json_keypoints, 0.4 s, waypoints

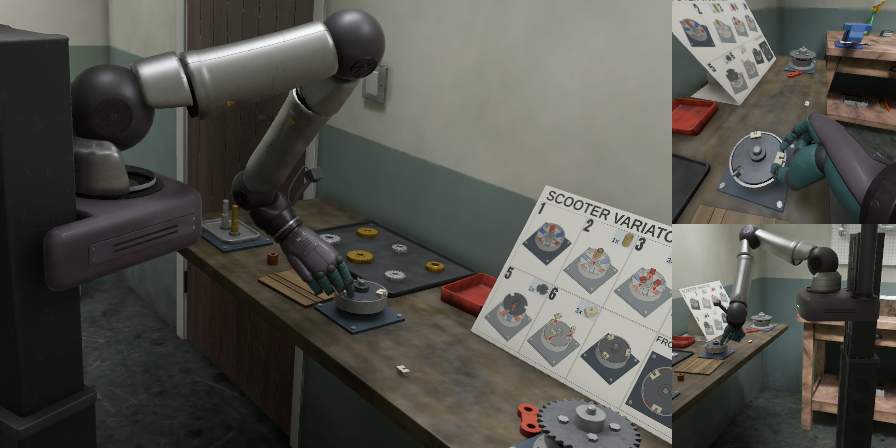R 460 -133 66, 53 -21 -82, -39 -92 -2, 12, tips 16 27 124, 15 66 126, 7 43 70, -10 41 60, -22 40 54. Base. Camera -611 -820 624, 79 52 -33, 57 -82 7
{"arm": {"points": [397.0, -107.7, 164.3, 466.7, -117.7, 65.9, 454.1, -147.5, 65.3], "thumb": [16.0, 27.0, 123.8], "index": [15.4, 66.2, 125.5], "middle": [6.7, 42.5, 69.7], "ring": [-10.0, 41.2, 59.8], "little": [-21.9, 40.1, 54.3]}, "base": [0.0, 0.0, 0.000]}

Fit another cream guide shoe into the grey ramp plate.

{"arm": {"points": [398.6, -106.6, 176.3, 468.4, -116.4, 77.8, 455.8, -146.5, 77.3], "thumb": [15.6, 26.7, 123.9], "index": [15.1, 66.3, 125.5], "middle": [6.7, 43.1, 72.8], "ring": [-10.1, 40.5, 63.5], "little": [-21.0, 39.2, 56.5]}, "base": [0.0, -0.1, 0.000]}
